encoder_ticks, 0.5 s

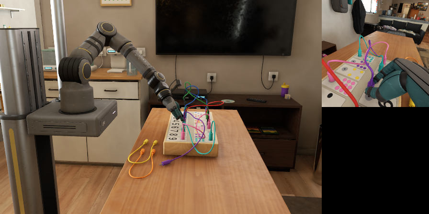R joints -81 55 -57 120 -18 24 158, 483 61 90, 60 0 -80, -1 -100 0, 2, tips 14 29 104, 13 49 105, 6 38 52. Torso joints 576. Base. Camera 517 -1122 465, -10 96 -26, 99 11 0
1131,2674,1401,3408,1848,2323,3849,2,14,29,104,13,49,105,6,38,52,576,0,0,2048

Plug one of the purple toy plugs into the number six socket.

1130,2695,1403,3402,1877,2316,3835,0,14,48,97,17,31,97,6,38,52,577,0,0,2048
